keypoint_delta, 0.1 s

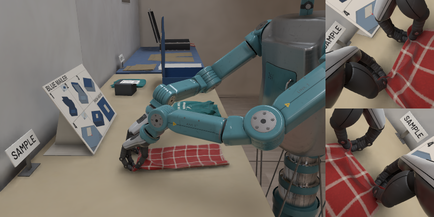R -95 491 918, -1 100 0, -95 -1 -31, 0, tips 17 45 119, 20 59 123, 4 60 123. L -99 491 803, -1 100 0, 93 1 -38, 1, tips 17 -45 119, 21 -59 123, 4 -62 123. Base. Camera 503, -1 34 94, 100 2 0

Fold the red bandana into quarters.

R502505501502500501502500501t500504500i500494498m500497500 L503505498497500501505500497t499498500i500507499m500504500 B500500500
